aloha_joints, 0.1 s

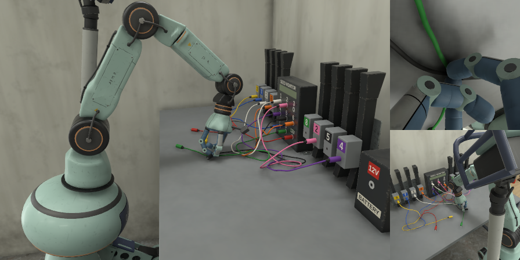R joints -8 14 110 -11 64 163, 351 12 5, -29 -18 -94, -80 -49 34, 13, tips 0 28 102, 6 -3 133, -9 3 135. Torso joints 140. Base. Camera 202 -946 447, 9 94 -33, 99 -12 -6
[-0.132, 0.240, 1.915, -0.186, 1.117, 2.840, 0.09, 0.000, 0.028, 0.102, 0.006, -0.003, 0.133, -0.009, 0.003, 0.135, 0.140, 0.000, 0.000, 0.000]

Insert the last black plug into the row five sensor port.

[-0.132, 0.246, 1.914, -0.188, 1.112, 2.842, 0.11, 0.000, 0.028, 0.102, -0.009, -0.003, 0.124, 0.008, -0.004, 0.124, 0.140, 0.000, 0.000, 0.000]
